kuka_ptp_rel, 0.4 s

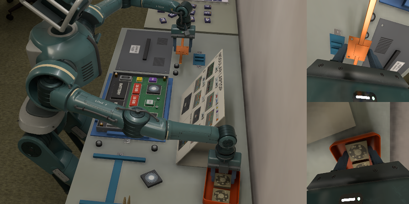R joints 82 18 -90 25 -92 79 101, 659 -289 17, 6 -1 -100, 100 -7 6, 58. L joints 78 72 -78 91 -94 89 109, 457 442 80, 2 -1 -100, -100 -2 -2, 61. Torso joints 337. Base. Camera 517 -1331 1220, -8 76 -64, 99 12 2

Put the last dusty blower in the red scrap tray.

R: PTP_REL {A1 0.72, A2 0.35, A3 0.01, A4 0.69, A5 0.03, A6 0.78, A7 0.34}
R: GRIP(73.4)
L: PTP_REL {A1 0.00, A2 0.07, A3 0.00, A4 0.09, A5 0.01, A6 -0.02, A7 0.02}
L: GRIP(50.7)
